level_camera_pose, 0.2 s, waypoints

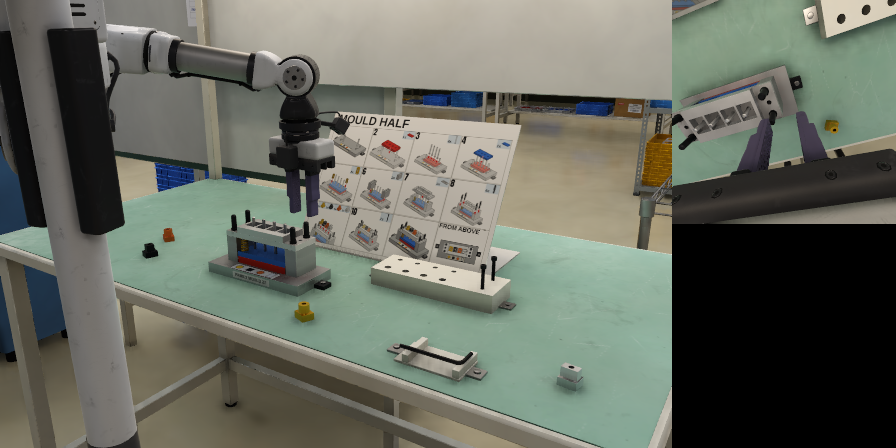R -62 304 1063, 1 100 1, 76 0 -64, 30. Base. Camera 452, -1 30 95, 100 2 0
R484576516501600501576500436030 B500500500

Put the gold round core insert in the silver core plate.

R485581499501600501567500426040
